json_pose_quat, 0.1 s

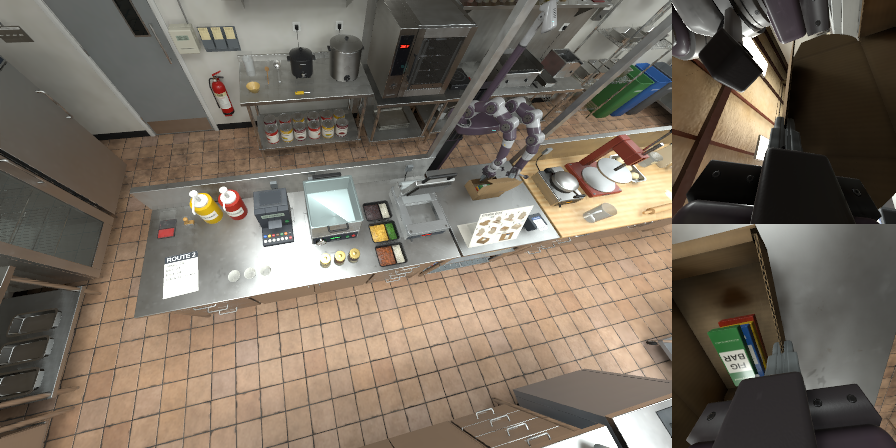R 429 -1 66, 2 1 -100, -100 1 -2, 3. L 542 89 209, 48 -82 31, 55 1 -84, 2. Base. Camera 1306 -1551 1540, -41 14 -90, 21 98 6
{"right": {"position": [0.429, -0.001, 0.066], "rotation": [0.009, -0.705, 0.709, -0.003], "gripper": 0.003}, "left": {"position": [0.542, 0.089, 0.209], "rotation": [0.398, -0.013, 0.587, -0.705], "gripper": 0.002}, "base": [0.000, 0.000, 0.000]}

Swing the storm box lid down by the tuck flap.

{"right": {"position": [0.427, -0.001, 0.063], "rotation": [0.007, -0.706, 0.708, 0.000], "gripper": 0.000}, "left": {"position": [0.541, 0.089, 0.212], "rotation": [0.380, -0.041, 0.601, -0.702], "gripper": 0.000}}
